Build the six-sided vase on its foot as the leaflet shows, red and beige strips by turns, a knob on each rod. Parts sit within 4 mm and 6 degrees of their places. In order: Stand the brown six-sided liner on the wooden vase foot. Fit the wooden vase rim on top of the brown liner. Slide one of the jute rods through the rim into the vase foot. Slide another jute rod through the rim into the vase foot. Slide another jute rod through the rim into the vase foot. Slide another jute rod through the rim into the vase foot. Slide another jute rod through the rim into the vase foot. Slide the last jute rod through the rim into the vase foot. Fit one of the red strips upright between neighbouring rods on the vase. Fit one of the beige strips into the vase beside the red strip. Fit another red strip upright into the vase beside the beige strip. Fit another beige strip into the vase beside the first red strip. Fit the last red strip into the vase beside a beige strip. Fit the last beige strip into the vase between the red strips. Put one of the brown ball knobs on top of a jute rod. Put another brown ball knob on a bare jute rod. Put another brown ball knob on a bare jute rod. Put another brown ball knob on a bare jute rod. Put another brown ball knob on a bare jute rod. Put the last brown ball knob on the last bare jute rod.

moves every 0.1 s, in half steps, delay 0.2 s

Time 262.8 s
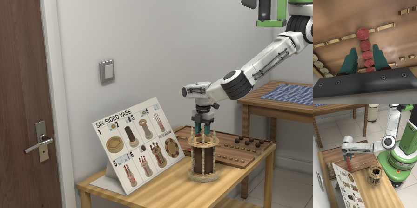C516 R542678720496600502577504436038e568595642

R501524502513502511500
R501526502509502508500
R500524500503500503500
R502514499
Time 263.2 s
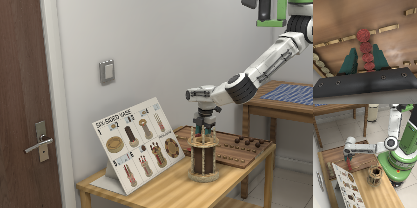C516 R542682720488599510576515436038e573599639

hold
R500500500
R500500500500500500497
hold
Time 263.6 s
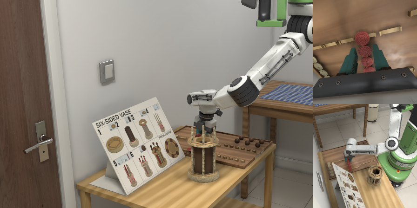C516 R542685720488599511576516437038e574600639

hold
R500498500500500500497
hold
R500500500500500500497
hold
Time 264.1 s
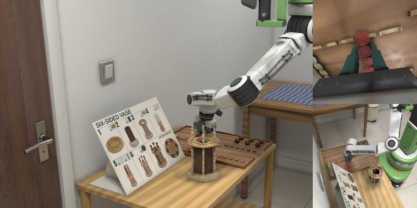C516 R542685720488599511576516437032e574600639

hold
R500498500
R500482500e493488496
R499460498500498500500e490478488
R499436488500494500500e491470477
